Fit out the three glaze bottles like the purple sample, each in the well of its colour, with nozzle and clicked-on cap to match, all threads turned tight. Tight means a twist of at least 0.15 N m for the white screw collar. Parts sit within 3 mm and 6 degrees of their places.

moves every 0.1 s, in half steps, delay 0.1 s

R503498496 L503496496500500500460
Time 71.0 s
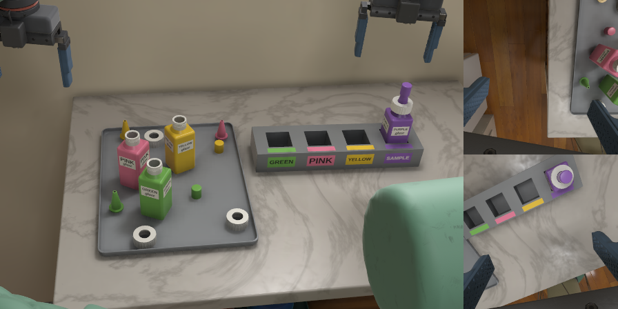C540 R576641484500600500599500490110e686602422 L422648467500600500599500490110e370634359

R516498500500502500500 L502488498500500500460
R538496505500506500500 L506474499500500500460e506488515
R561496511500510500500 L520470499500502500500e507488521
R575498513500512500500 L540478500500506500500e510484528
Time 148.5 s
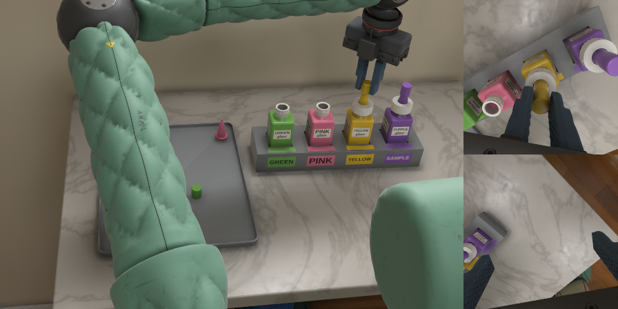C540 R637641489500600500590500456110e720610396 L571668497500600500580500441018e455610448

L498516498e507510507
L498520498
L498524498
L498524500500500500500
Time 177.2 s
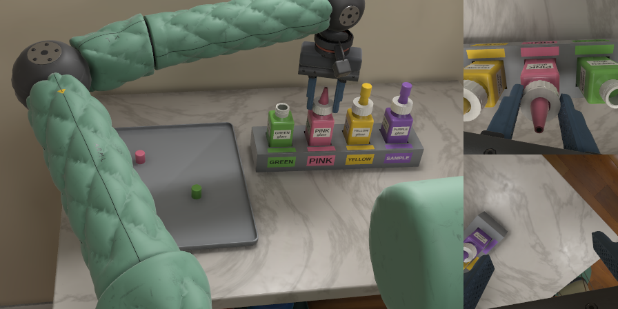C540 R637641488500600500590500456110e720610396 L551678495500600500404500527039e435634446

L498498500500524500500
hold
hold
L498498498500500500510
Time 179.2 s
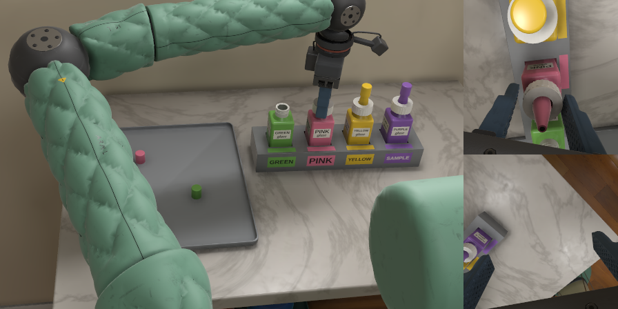C540 R637641489500600500590500456110e720610396 L552678496500600500486500401048e436627445

L498496500500386500500e512484502
L498496500500386500500
L498496500500386500500e512484502
L498498498500386500500
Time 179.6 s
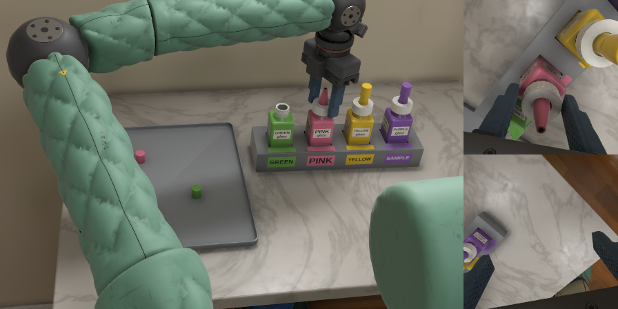C540 R637641489500600500590500456110e720610396 L552678496500600500563500423048e436622444

L496496497500388500500e512486502
L496496497500396500500
L498498498500434500500
hold
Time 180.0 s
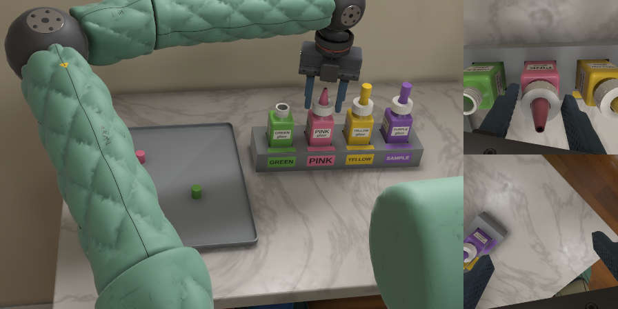C540 R637641489500600500590500456110e720610396 L551678496500600500600500493048e437618443

L498498498500496500500
hold
hold
L498496498500500500485
hold
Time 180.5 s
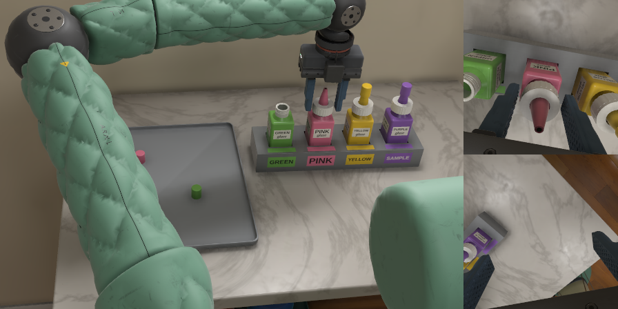C540 R637641489500600500590500456110e720610396 L552678496500600500600500505048e437617443

hold
hold
L498498498502508500500e507504505
L498498498502546500492e505510507
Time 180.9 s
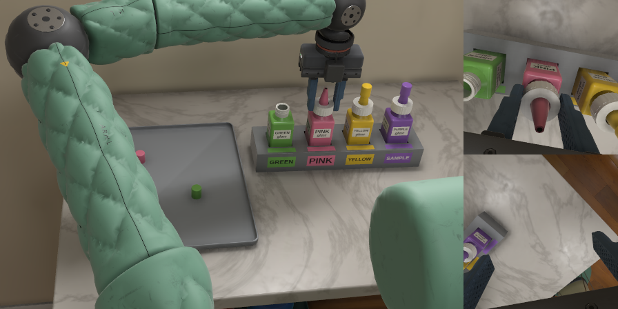C540 R637641489500600500590500456110e720610396 L552678496500600500600500504039e437617443

L498500498500588500500
L498500498500608500500e504530513
L498500498500614500500
L498500498500616500500e508530513
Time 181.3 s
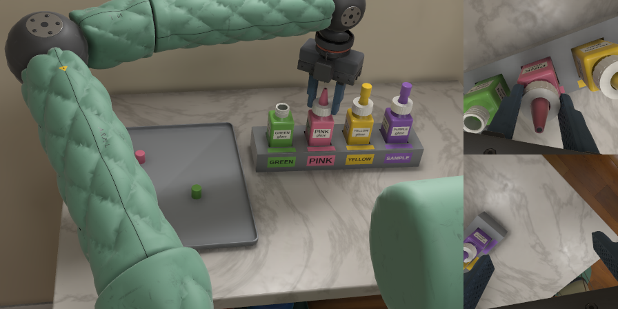C540 R637641489500600500590500456110e720610396 L552678496500600500583500445039e436620443

L498500498500616500500
L498498498500612500500e507528511
L498498500502614500500
L498500500502614500500e509524511
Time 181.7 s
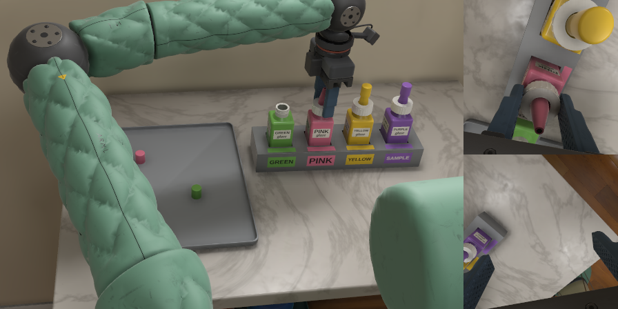C540 R637641489500600500590500456110e720610396 L552678495500600500514499401039e436625444

L498500498502614500500
L498500498502612500500e505524509
L498500500500614500500
L496500499500614500500e507524509
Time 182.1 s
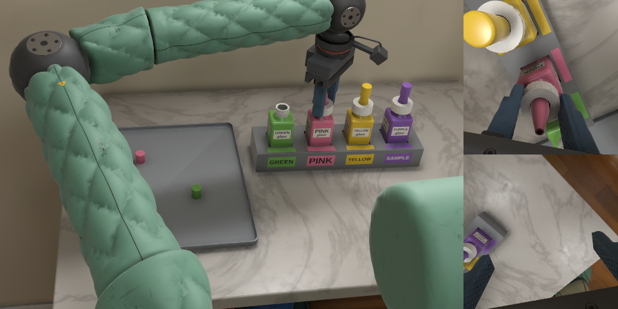C540 R637641488500600500590500456110e720610396 L552678495500600500435500424039e435629445

L496500499502612500500
L496500499502616500500e509522509
L498500498500616500500
L498500500500612500500e511522510
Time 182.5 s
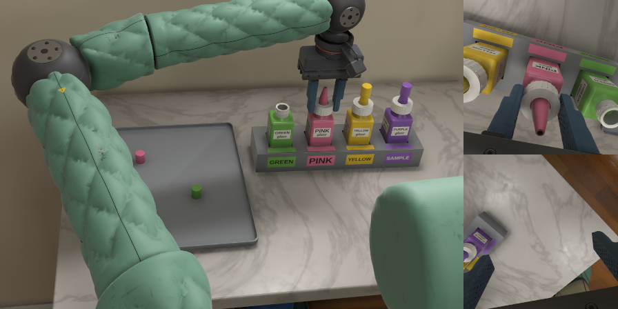C540 R637641488500600500590500456110e720610396 L551678495500600500400500497039e435633446

L498498500500606500500
L498498498500568500500
L496498497502528500500
hold
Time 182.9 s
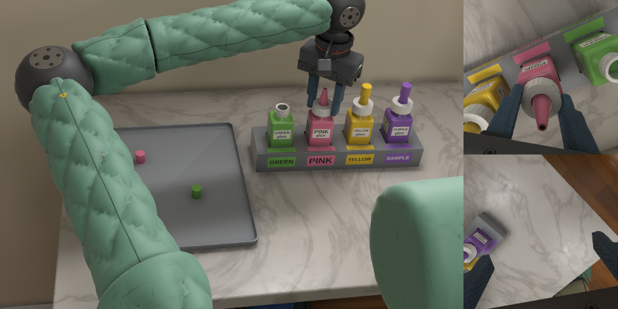C540 R637641489500600500590500456110e720610396 L552678496500600500415500553039e436636447

L496498497
L496498497500502500511
hold
hold
